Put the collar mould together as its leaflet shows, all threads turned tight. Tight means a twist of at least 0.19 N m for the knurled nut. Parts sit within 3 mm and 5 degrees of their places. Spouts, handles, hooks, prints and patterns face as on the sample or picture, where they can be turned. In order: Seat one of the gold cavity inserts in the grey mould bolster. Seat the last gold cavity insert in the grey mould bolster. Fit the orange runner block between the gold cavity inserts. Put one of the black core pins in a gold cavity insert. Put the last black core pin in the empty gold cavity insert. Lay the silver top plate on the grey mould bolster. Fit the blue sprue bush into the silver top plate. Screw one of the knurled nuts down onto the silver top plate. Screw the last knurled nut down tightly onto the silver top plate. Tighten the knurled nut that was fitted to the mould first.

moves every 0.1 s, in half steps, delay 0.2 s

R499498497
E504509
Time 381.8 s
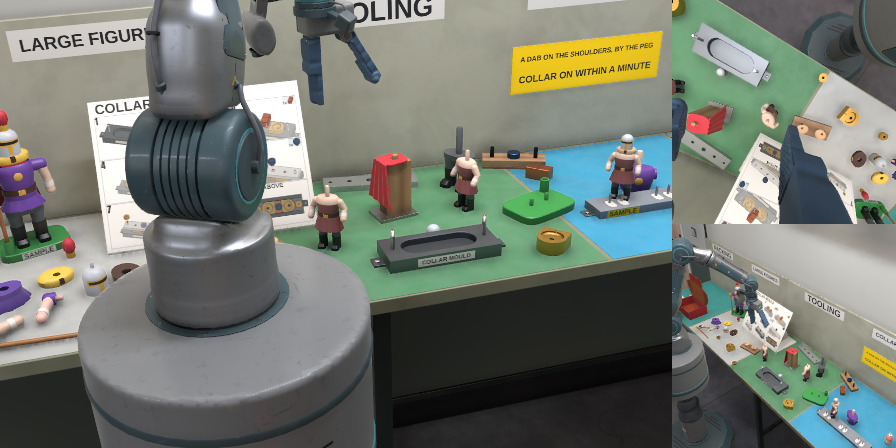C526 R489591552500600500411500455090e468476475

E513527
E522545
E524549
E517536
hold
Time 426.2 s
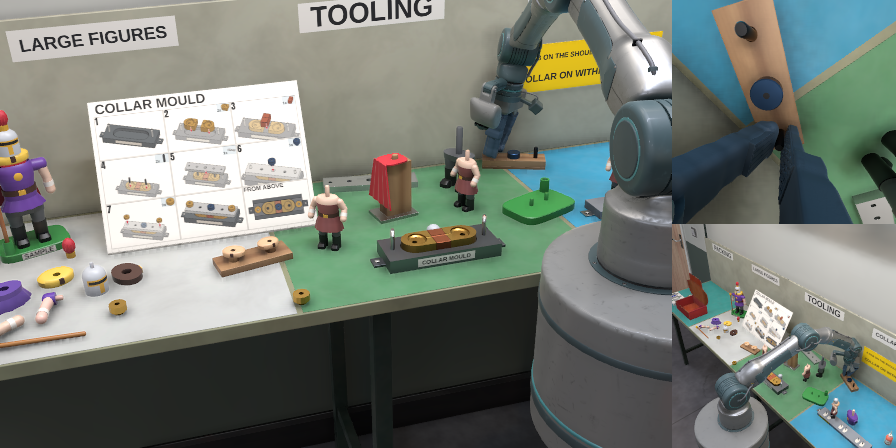C526 R581662660483598507437494422008e598550574

hold
R500496497
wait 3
R499496496
R496496495
hold
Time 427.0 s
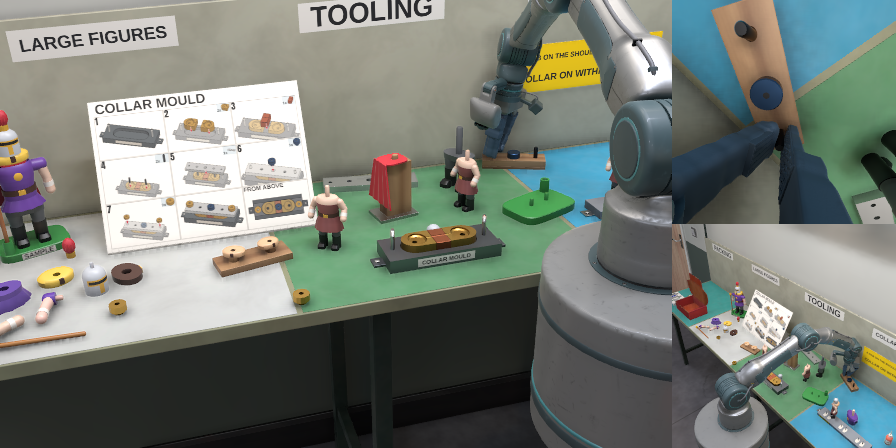C526 R581662660483598506437494422008e598550574

R497496497
hold
hold
R500484497
R501468494
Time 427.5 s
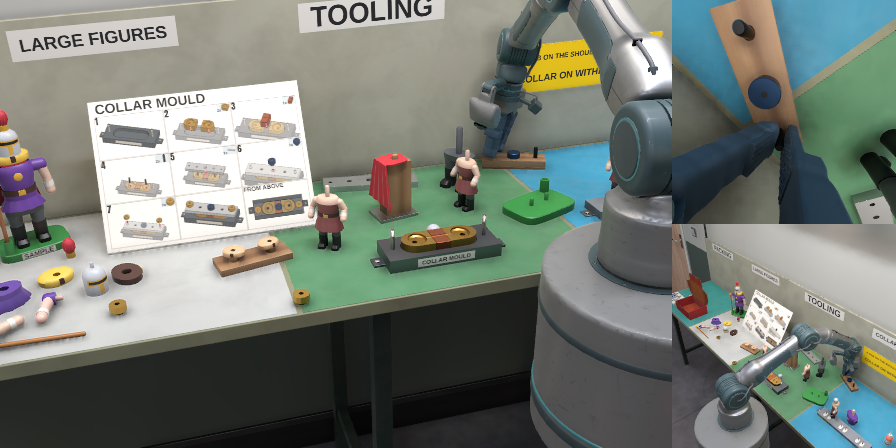C526 R581661660483598506437494422008e598549574

R504448486500498500500
R509438470500496500500
R518444436500490500500
R526460405500486500500
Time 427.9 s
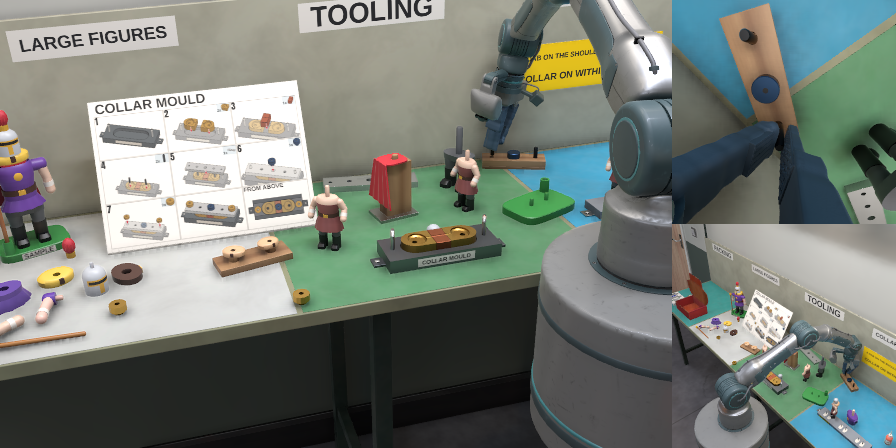C526 R581655658483598506438494422008e598546572

R529474380500482500500
R525482371500480500500
R514484365498478501500
R505486362497476499500
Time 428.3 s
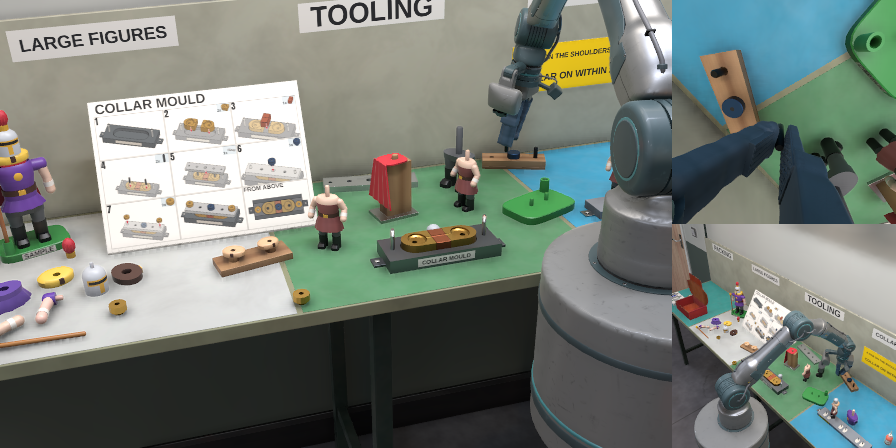C526 R587647636482598505448495415008e601524559

R493486363497476499500
R480486364497474499500
R467484365498474501500
R456484369498474501500
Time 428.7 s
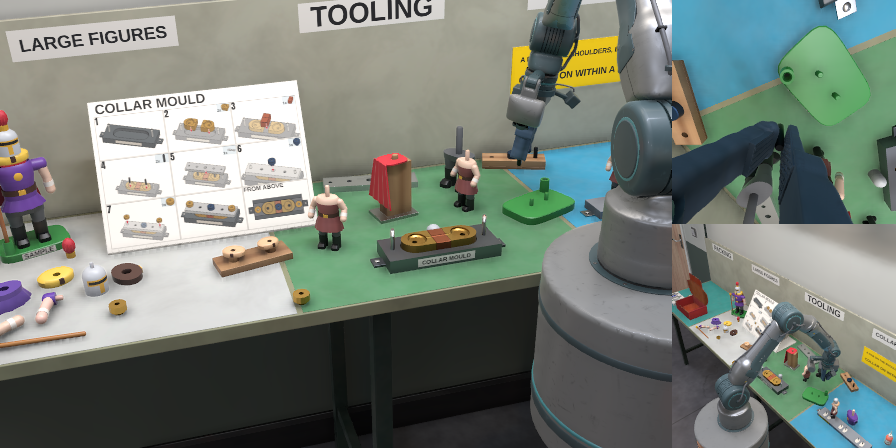C526 R587645612481598502460495408008e602513549

R443486374498476501500
R432486379497476499500
R423486386498476501500
R415486392496476501500
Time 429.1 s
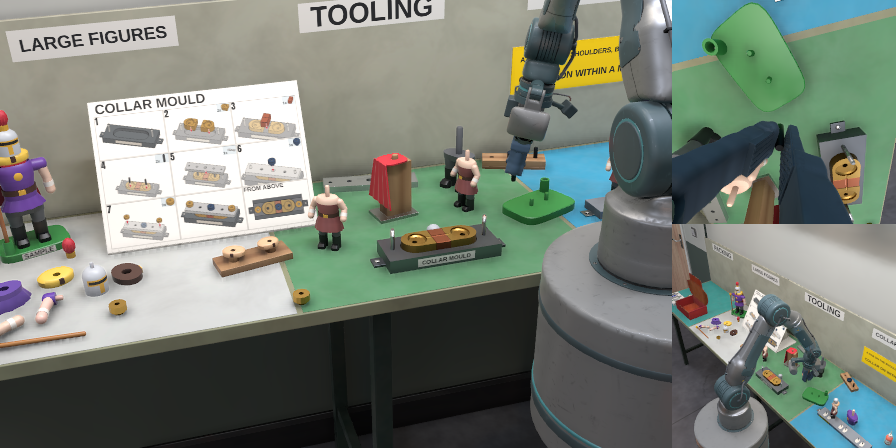C526 R578643587481598499476495403008e598503535

R410496401496478501500
R408508411498480500500
R422528430498484502500
R442544450498488502500
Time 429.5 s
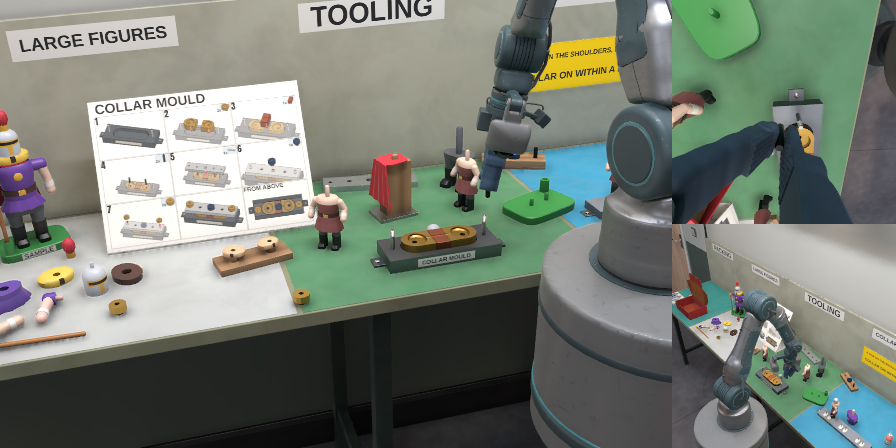C526 R561642566482598495492494401008e590497524

R467548476
R486538489
R498518496
R500504498
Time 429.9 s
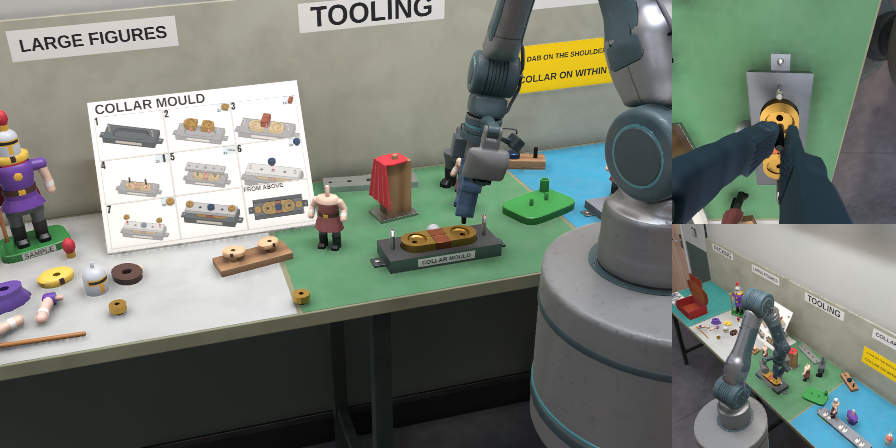C526 R551650558483598493499493400008e581500525

hold
hold
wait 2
R502500500
hold
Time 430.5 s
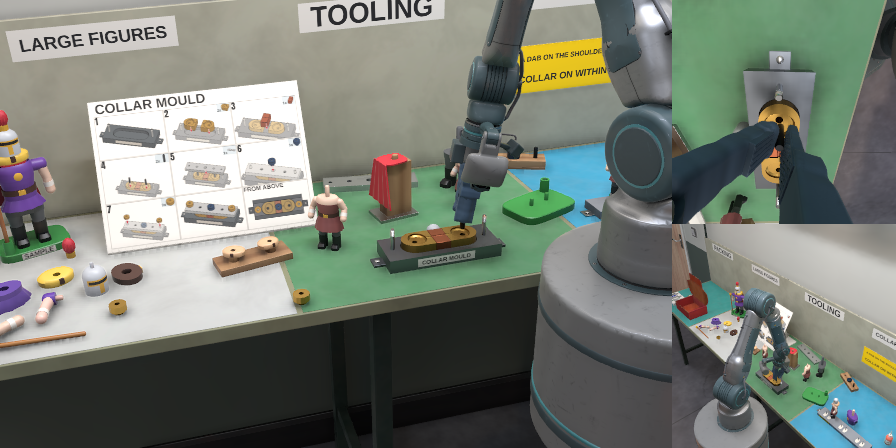C526 R550652558482598493499493400008e580502527

hold
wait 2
R502502500502500500500
R502506500502500498500
R500508498
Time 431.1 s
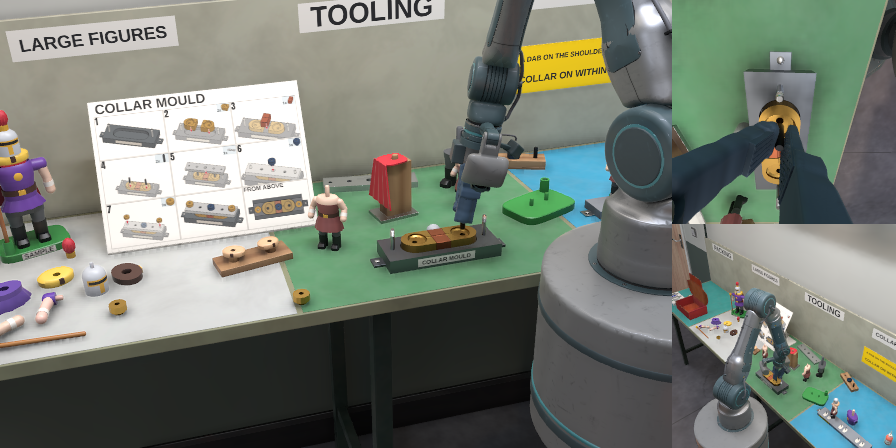C526 R550652558482598493498493400008e580502528

R500508498
R500508498
R502508498
R502508498
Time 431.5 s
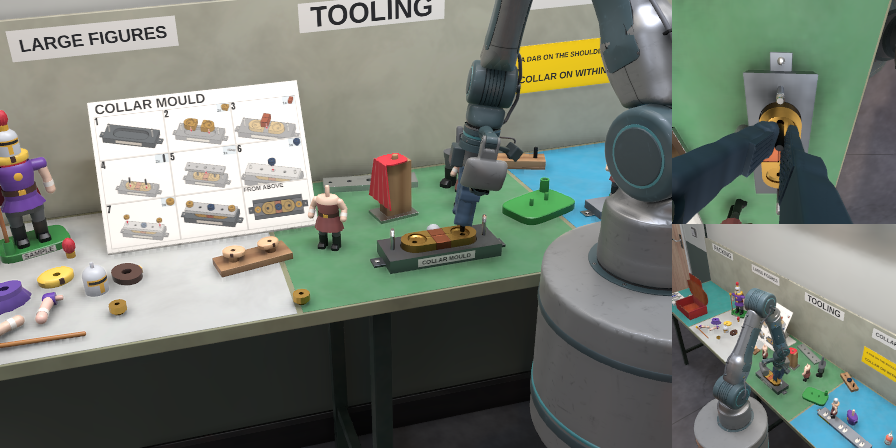C526 R550654558483598494498494400008e579503529

R502508498
R500508500
R500506500
hold
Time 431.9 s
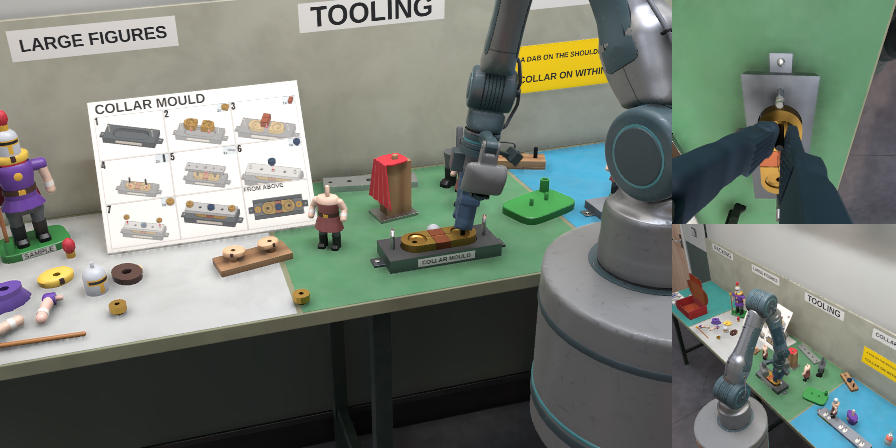C526 R551656558483598494498494400008e578504531

R502500498
hold
hold
hold
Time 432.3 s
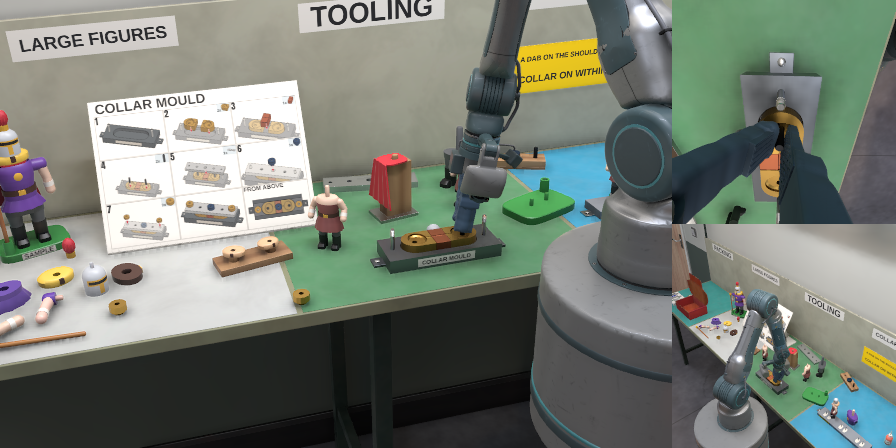C526 R550657558483598494498494400008e577505532

R500498498500500500507
hold
hold
hold
hold
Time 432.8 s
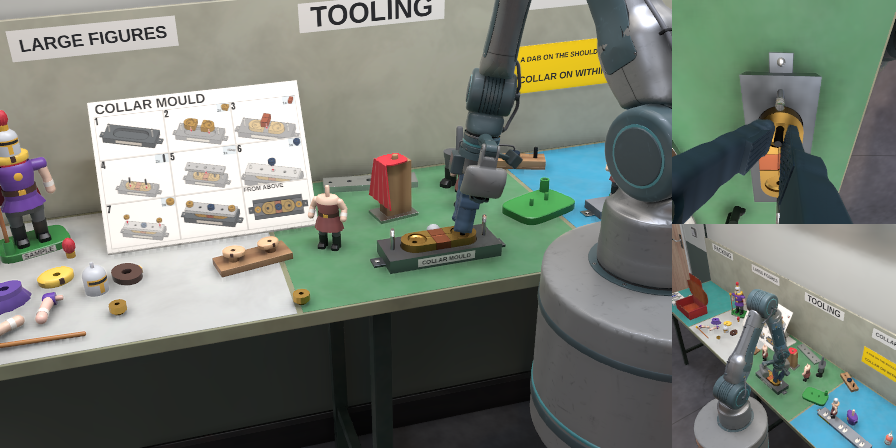C526 R550657558483598494498494400015e577505532

hold
R502486496
R504470496
R512452500
R526444509502500498507
R557450528500502498500
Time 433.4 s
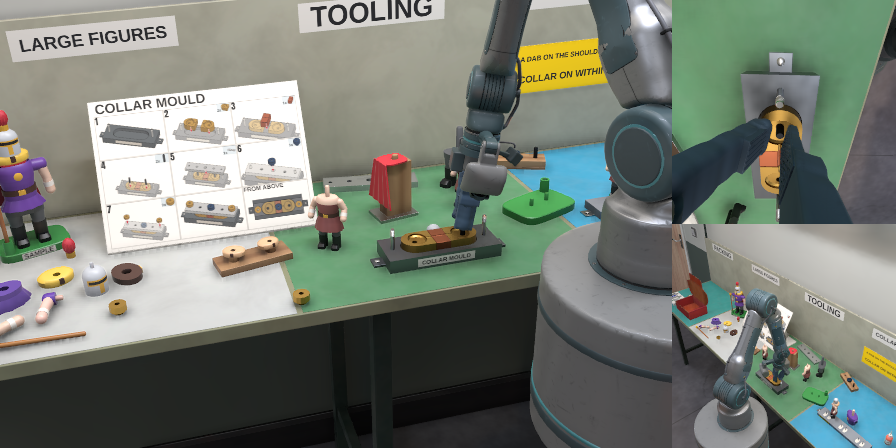C526 R551655558483598494498494400015e579503530

R585464546500504496500
R604480563500504496500
R609488572500504494500
R608494579500504494500
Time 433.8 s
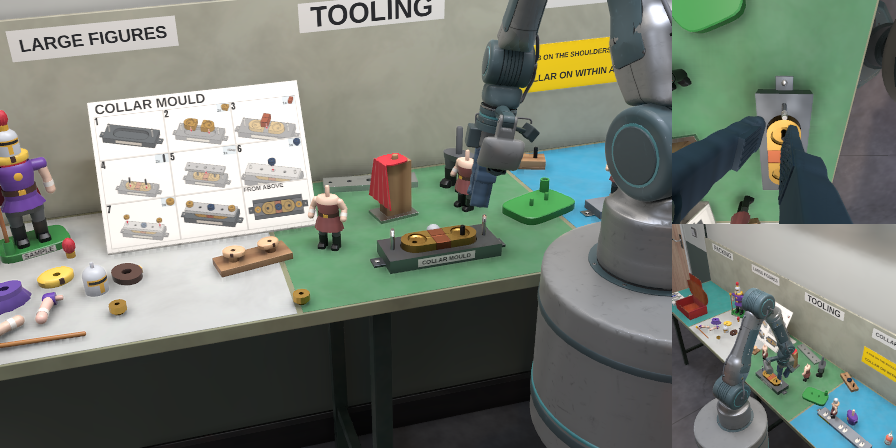C526 R560645563484599494497494400022e587498524

R603494587502504492500
R596494594502504492500
R587494603501504492500
R578498611501504492500
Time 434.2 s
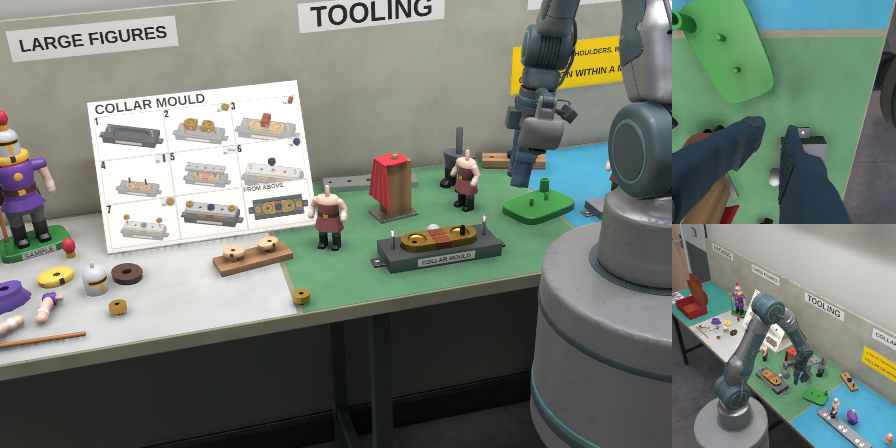C526 R581643578487599494494494400022e598500531

R567500615501504492500
R557502620501506492500
R546502624501506492500
R535506627501504494500
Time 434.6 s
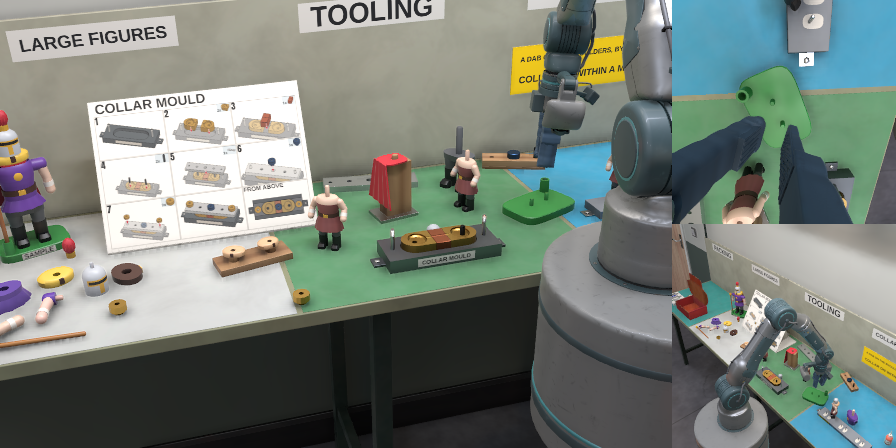C526 R599643603491599494491494401022e605510545

R525508630501504494500
R516512631501504494500
R506512628503504494500
R500514615503504495500
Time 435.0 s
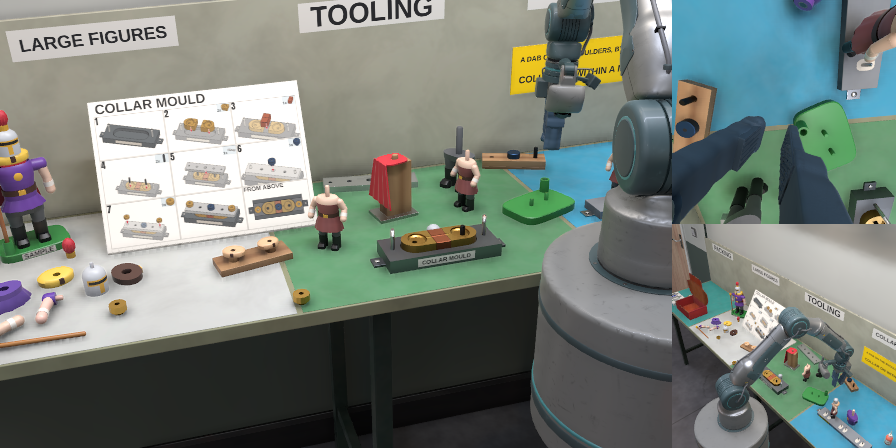C526 R606644625495600494488493401022e607520555

R494512596503502495500
R492510568502502498500
R493506544
R495502521
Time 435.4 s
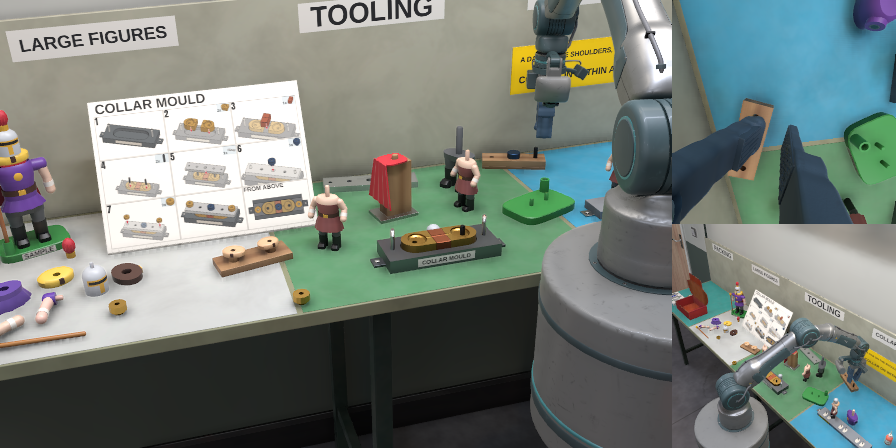C526 R607647649498600494485494401022e607538568

hold
hold
hold
hold
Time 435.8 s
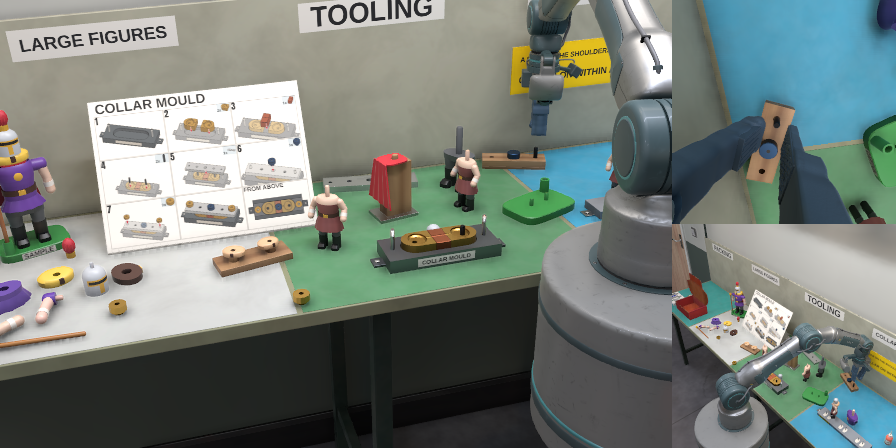C526 R607648655499600494484494401022e606544572

hold
hold
R497496494
hold
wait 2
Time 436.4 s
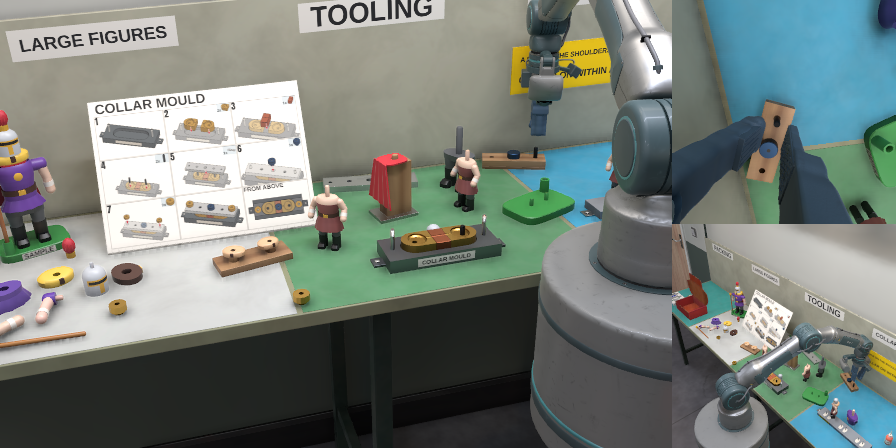C526 R606648655498600495484495401022e606544571

R500508498
R497520496
R497536496500500498500
R497542496
R500544498
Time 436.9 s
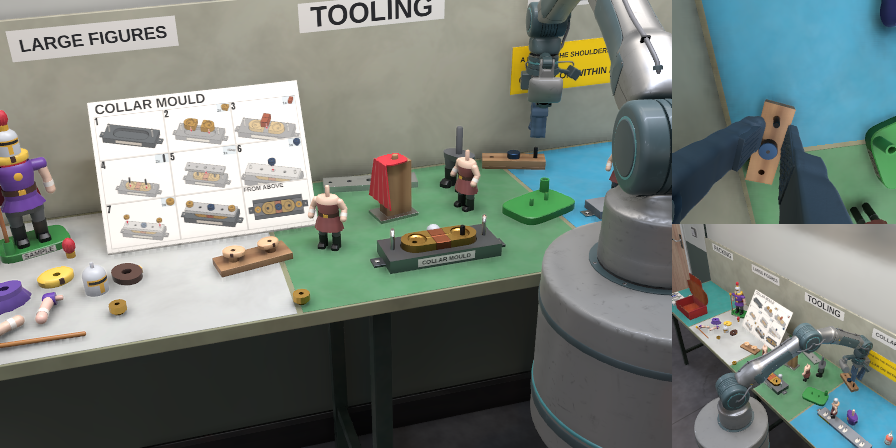C526 R606650655498600494484494401022e606545572

R500538498
R500528500
R500518500
R500506500
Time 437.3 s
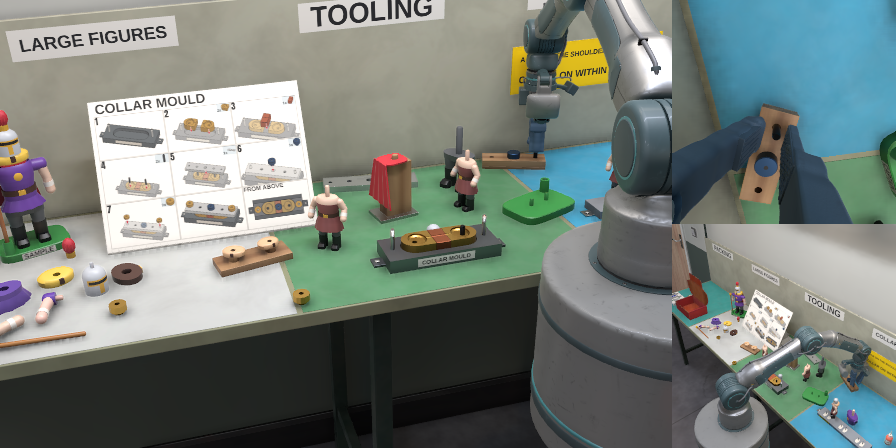C526 R606659655499600494484494401022e606550574

hold
hold
R500496498502500500486
hold
R500496498500500500500
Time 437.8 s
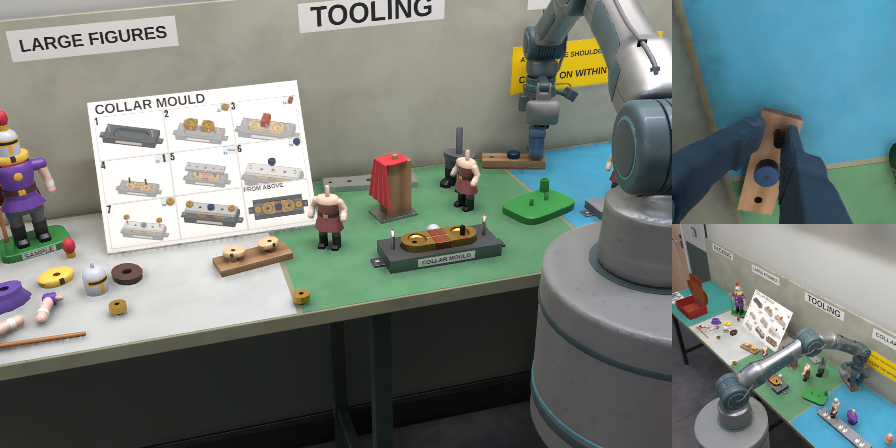C526 R606662655499600494484494401022e606552575

hold
hold
hold
hold
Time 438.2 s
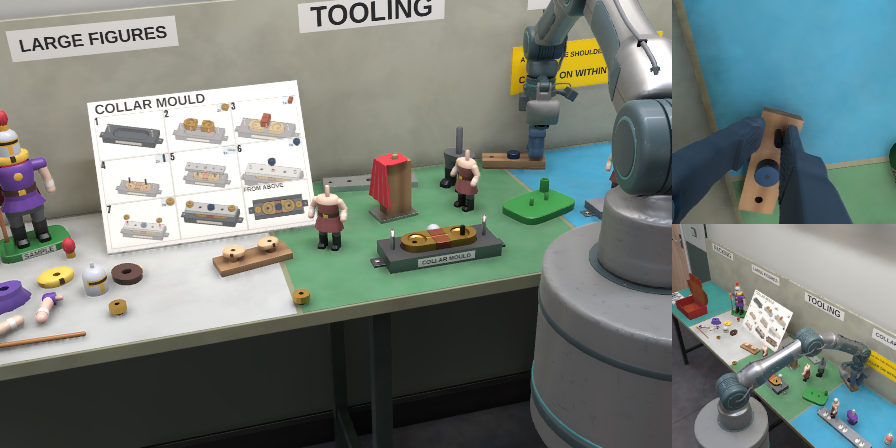C526 R606661655499600495484495401022e606552575

R497496496500500500497
hold
hold
hold
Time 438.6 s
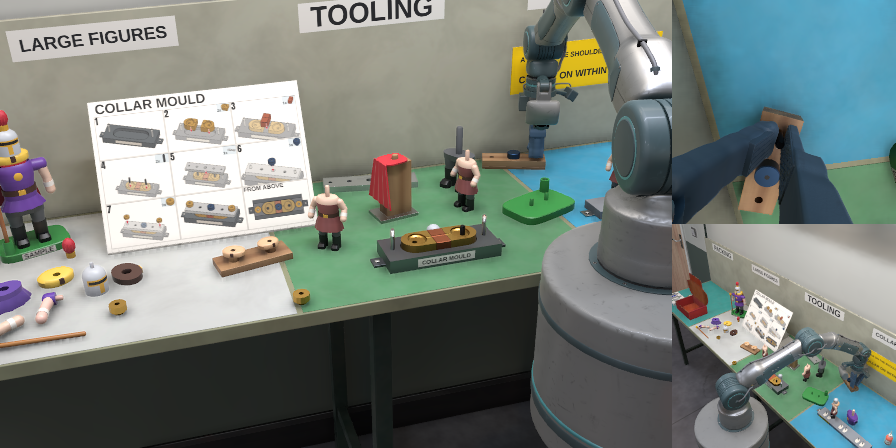C526 R606662655499600494484494401008e606552575

R500484498
R499468496
R500442490
R498424476
R494416448500496500500
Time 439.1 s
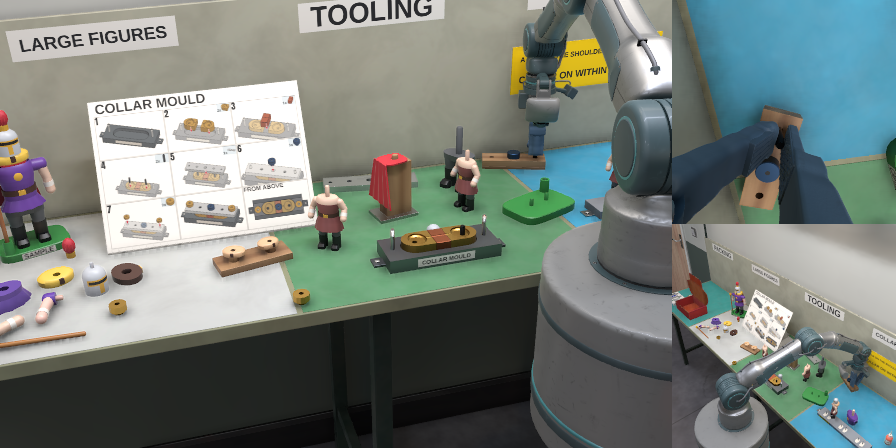C526 R606659655499600494484494401008e606550574

R487424417500492500500
R480444392500490500500
R475466376500490500500
R467484371498490500500
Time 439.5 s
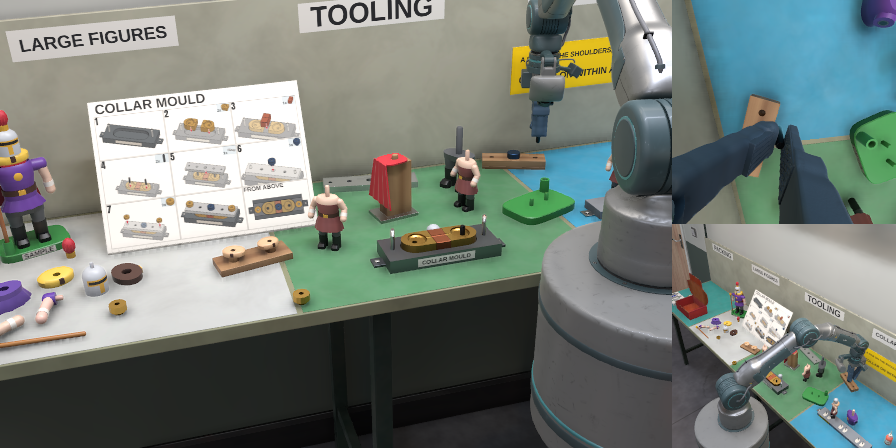C526 R605645646499600495487495401008e605534566

R461492369498490500500
R451496372498488500500
R448496375498488500500
R439498379498488500500
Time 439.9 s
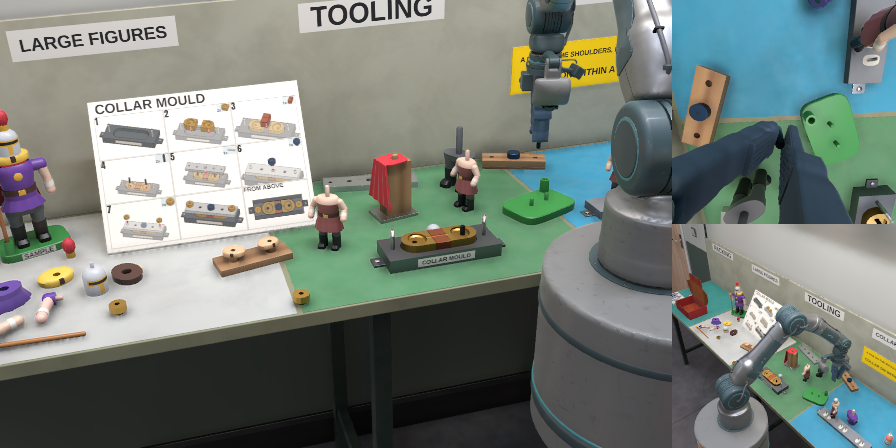C526 R599640622500600495494495400008e602515551

R431498383498488500500
R424498388498488500500
R418496392498488500500
R410496398498488500500
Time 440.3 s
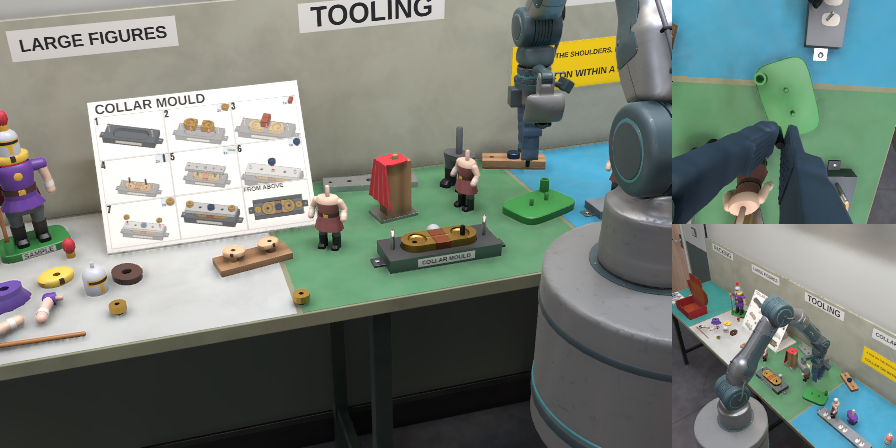C526 R587640598500600495502495400008e596505538

R404496404498488500500
R397498409498488502500
R394498415498488502500
R389498422498490502500
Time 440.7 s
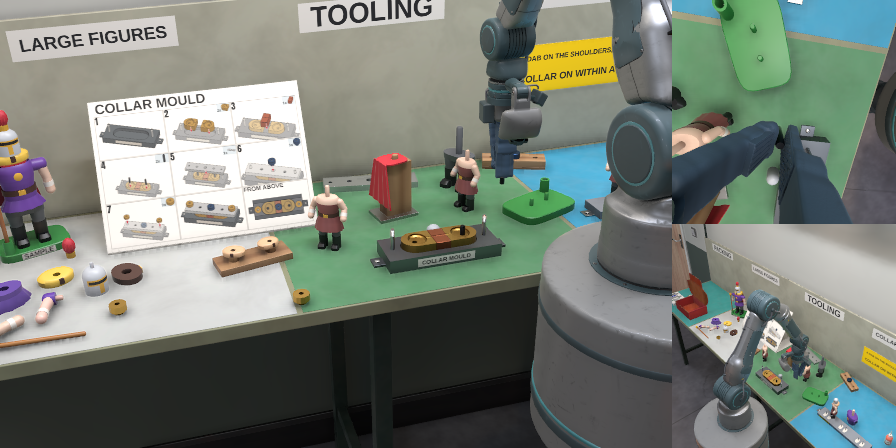C526 R570640577502600495510495401008e588499527

R385500429498490502500
R383508434498490502500
R388518443498490502500
R409536457500492502500
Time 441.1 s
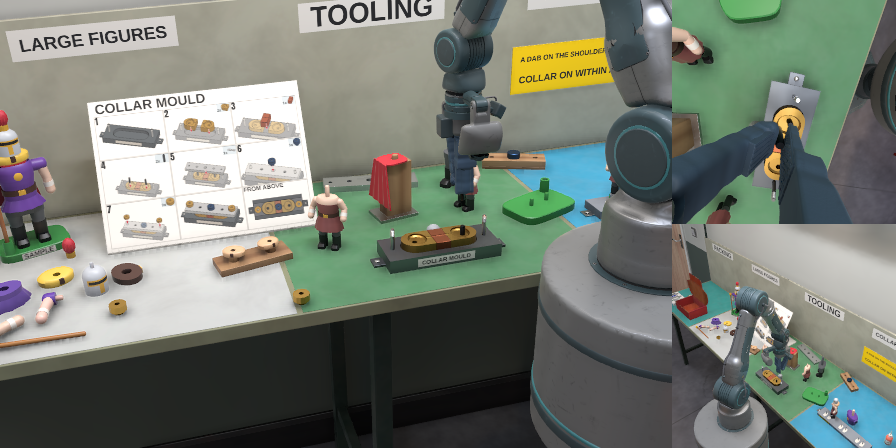C526 R548640562502600495518495402008e578498519

R435552471500494502500
R464550486
R485538494
R498520500
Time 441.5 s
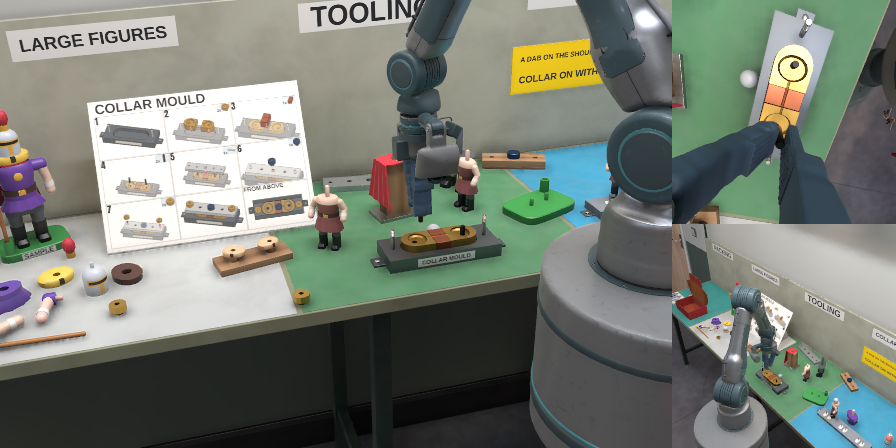C526 R530647553503600495523495403008e565503519

hold
R500498500500500502500
hold
hold
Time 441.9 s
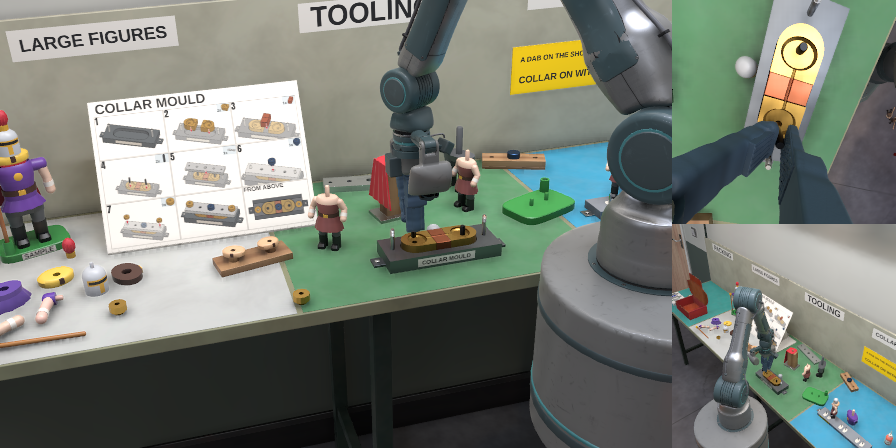C526 R528652552502600495524494403008e561506522

R504500499498500500500
R506502501496500499500
R506506501494498499500
R504508501
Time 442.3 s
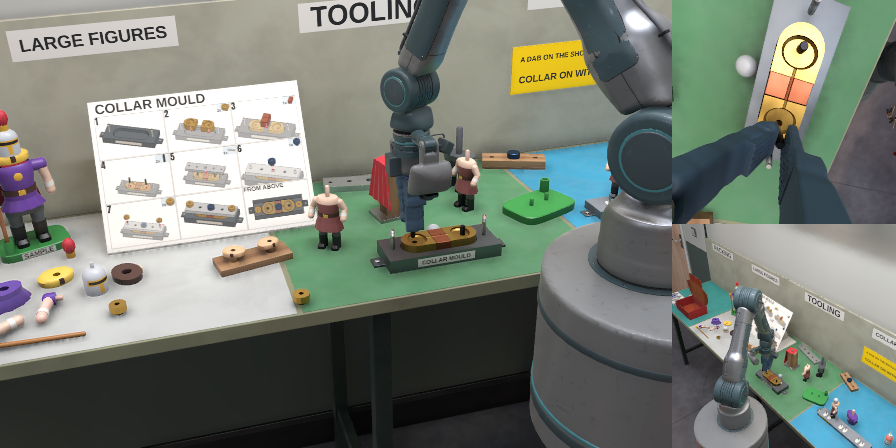C526 R528652552502600494524494403008e561506522

R504510499498500500500
R502508499
R502508499
R502510500
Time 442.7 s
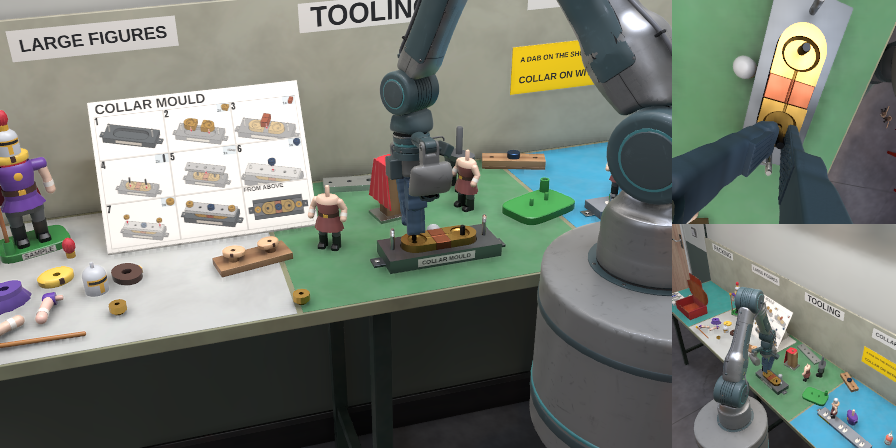C526 R529654552503600491524491403008e560508524

R502510499
R502510499
R502506499
hold
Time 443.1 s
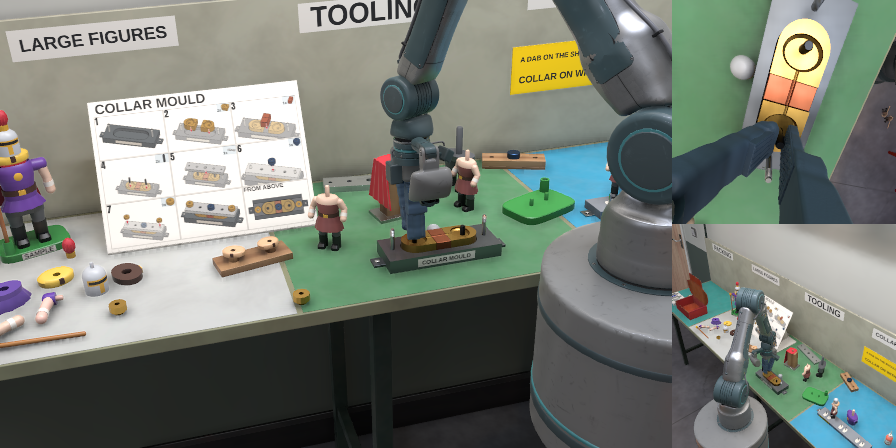C526 R529657553503600491524491403008e559509525

hold
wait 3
R504498501
hold
hold
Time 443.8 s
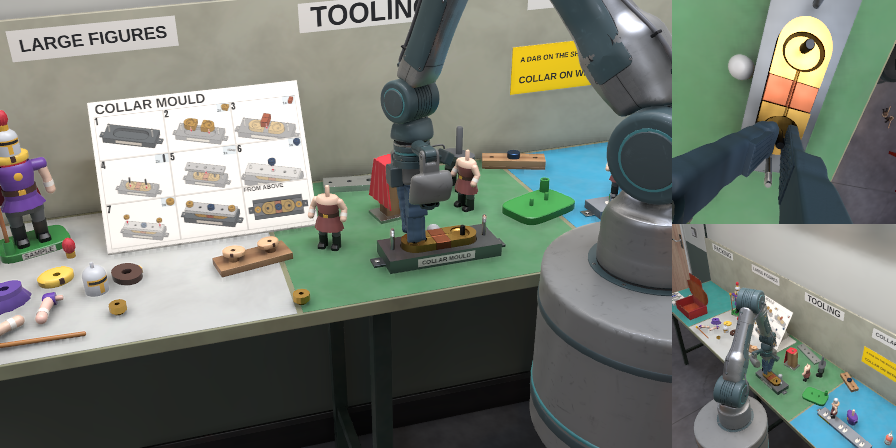C526 R529658552503600491524491403008e559510526

hold
R502496499500500500507
hold
hold
hold
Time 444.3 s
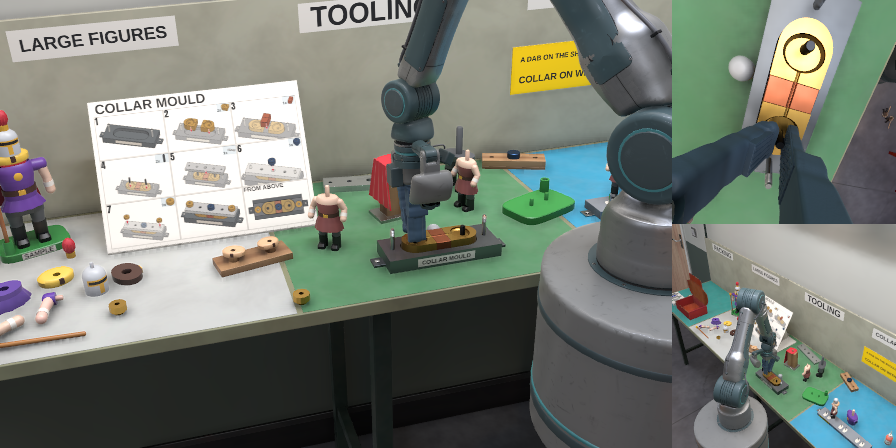C526 R529658553503600491524491403009e559510526

hold
hold
R503486497
R503472497
R500444500
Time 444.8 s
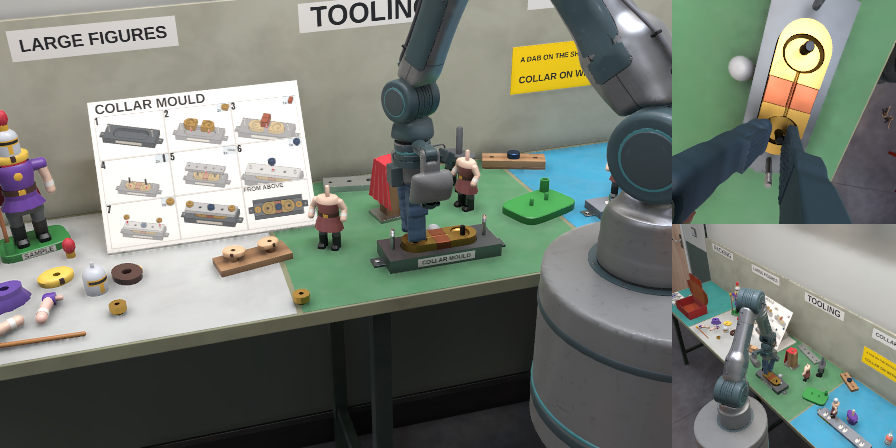C526 R529657553503600491524491403015e559510526

R494424509500500500540
R478406530500502500540
R465404551500504500540
R448416576500506500522
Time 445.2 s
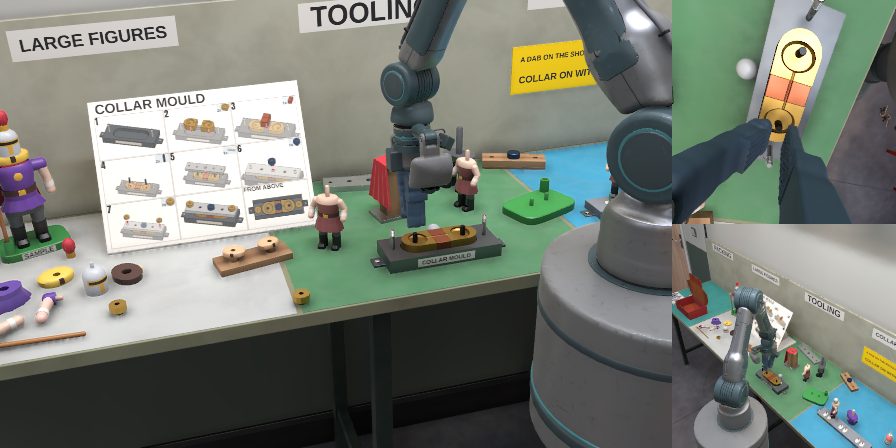C526 R528648553503600491524491403018e564505521

R443436591500508500500
R443456606500508500500
R449470616500508500500
R458482620500508502500
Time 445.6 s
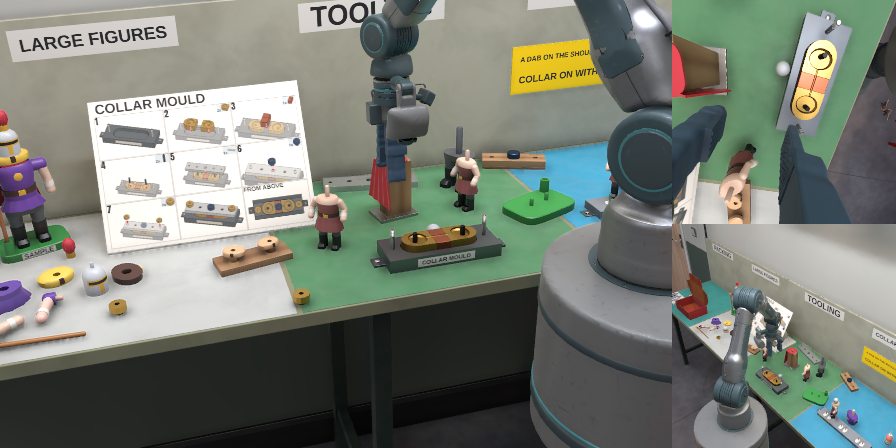C526 R519632567503600491520491403061e566504521

R467492624502510502500
R479502626502510502500
R487510628502508502500
R498526625502508502500
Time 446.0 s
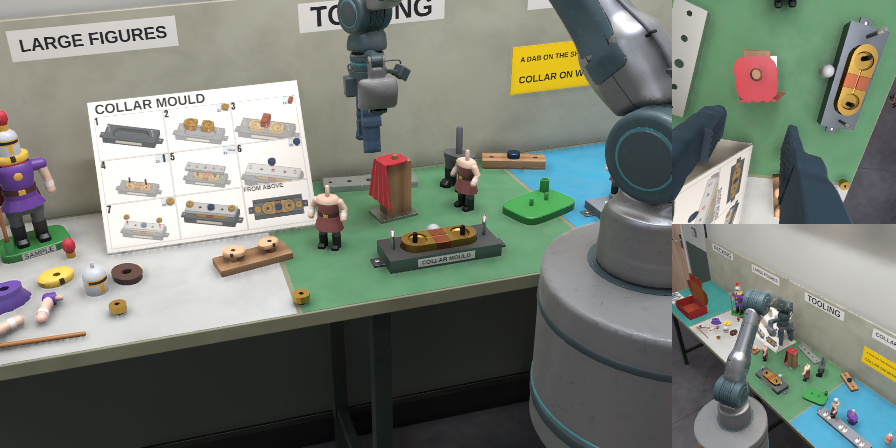C526 R510627591502600490515490402061e560514534

R506542620502508500500
R514562602502508500500
R515578584
R512586555504504502500
